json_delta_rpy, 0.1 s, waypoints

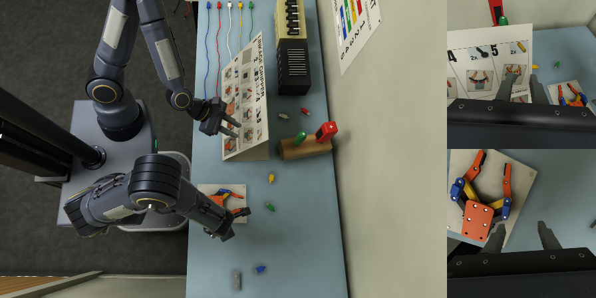R 416 -236 865, 1 0 -100, 44 -90 0, 56. L 473 62 1036, 76 -25 -60, -31 -95 0, 28. Base. Camera 431 -277 1917, 0 30 -96, 100 -3 -1

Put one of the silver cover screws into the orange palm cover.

{"right": {"position": {"x": 13.3, "y": -51.2, "z": -1.4}, "rotation": {"roll": 0.1, "pitch": 0.2, "yaw": 17.5}}, "left": {"position": {"x": 0.4, "y": 0.2, "z": -0.2}}, "base": {"forward": 0.3, "left": -0.7, "turn_left": 0.0}}
